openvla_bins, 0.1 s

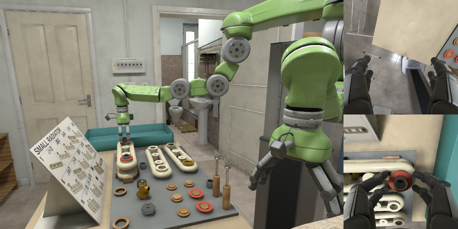R -253 132 1075, 2 98 21, -25 -20 95, 53, tips 18 -35 147, 18 34 146, -18 34 147, -18 -35 146. L 236 164 391, 2 98 21, -57 -16 81, 126, tips 18 74 147, 18 -74 147, -18 -74 147, -18 74 147. Base. Camera 458, -2 -98 -21

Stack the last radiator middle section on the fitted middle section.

128 127 128 128 128 128 115 128 126 128 128 130 129 128 130 128 128 126 128 128 128 128 128 128 128 255 128 128 128 128 128 128 128 128 128 128 128 128 128 128 128
